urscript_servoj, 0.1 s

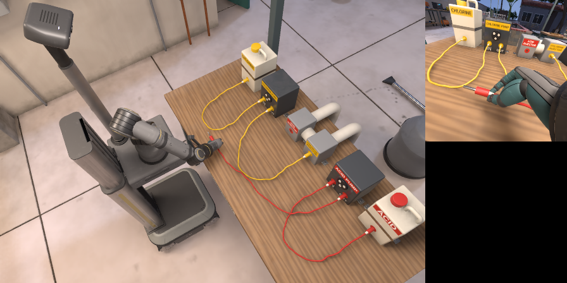R joints 123 20 67 141 54 39 -80, 326 -119 918, 11 58 -81, 98 -18 0, 0, tips 12 30 104, 14 47 105, 6 37 54. Torso joints 538. Base. Camera 98 -773 2106, 16 48 -86, 88 -47 -10
servoj([2.1440, 0.3529, 1.1734, 2.4631, 0.9429, 0.6850, -1.3986])
rq_move(255)
set_thumb([0.012, 0.030, 0.104])
set_index([0.014, 0.047, 0.105])
set_middle([0.006, 0.037, 0.054])
set_torso([0.538])
set_base([0.000, 0.000, 0.0000])

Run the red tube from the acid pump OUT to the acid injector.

servoj([2.1592, 0.3743, 1.2473, 2.4757, 1.1628, 0.5046, -1.4103])
set_thumb([0.014, 0.041, 0.101])
set_index([0.015, 0.037, 0.102])
set_middle([0.006, 0.038, 0.053])
set_base([0.000, 0.000, -0.0001])
